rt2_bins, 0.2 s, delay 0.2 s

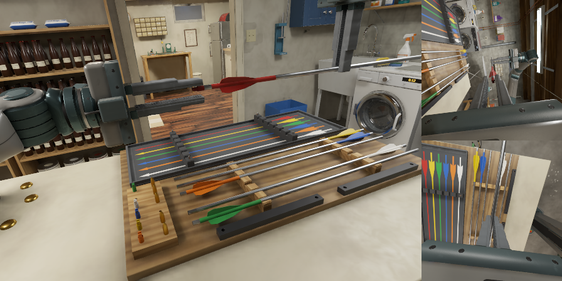R 502 -400 285, 0 0 -100, -98 21 0, 8. L 574 -72 279, -21 -98 0, 1 0 100, 19. Base. Camera 202 128 373, 78 -47 -42, -54 -84 -7

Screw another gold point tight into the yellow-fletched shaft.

0 140 120 126 125 124 158 255 142 141 112 169 120 127 206 128 128 128
